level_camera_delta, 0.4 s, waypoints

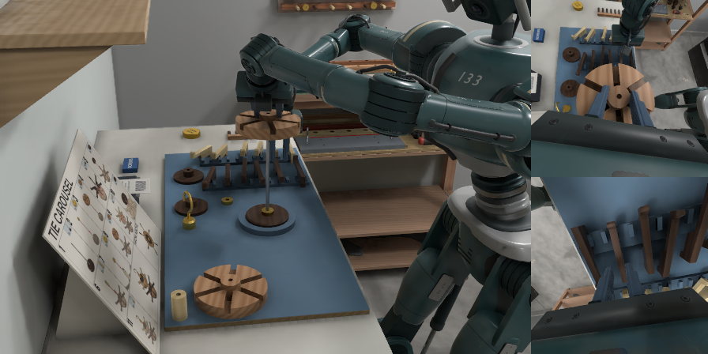R 39 687 1514, 0 100 5, -99 0 -14, 22. L 9 473 1273, 7 76 64, 99 0 -12, 36. Base. Camera 756, 0 44 90, 100 -1 0

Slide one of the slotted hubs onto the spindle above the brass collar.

R500500500 L502655499506500499464 B500500500
